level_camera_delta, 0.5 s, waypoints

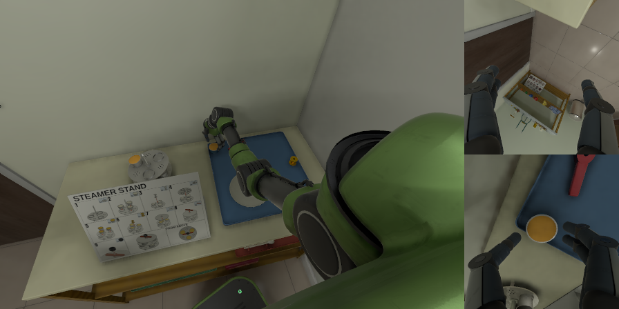R -96 784 698, 0 100 0, 77 0 -63, 67, tips 0 -42 145, 12 41 147, -12 41 147. L -759 699 23, -53 81 25, 31 46 -83, 126, tips 0 75 145, 12 -74 147, -12 -74 147. Base. Head -33 51. Camera 849, 0 78 62, 100 0 0

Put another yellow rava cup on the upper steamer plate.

R499523501501500500483t500509500i500491500m500491500 L500500500500500500500 B500500500 E499500
